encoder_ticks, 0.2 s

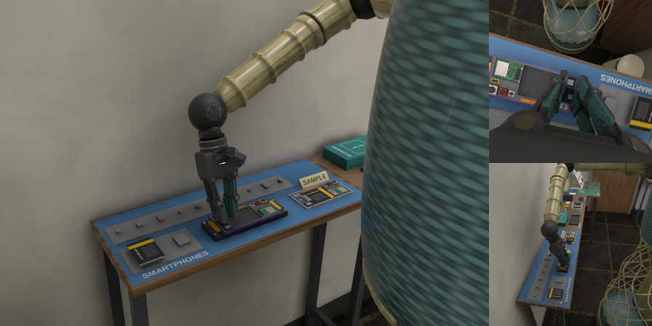R joints 88 40 61 110 99 64 -98, 566 -117 59, -32 11 -94, 32 95 0, 19. Torso joints 814. Camera -2 550 636, 55 -70 -46, -78 -62 2
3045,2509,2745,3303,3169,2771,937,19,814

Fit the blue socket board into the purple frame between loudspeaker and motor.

3042,2509,2743,3301,3166,2767,935,15,814
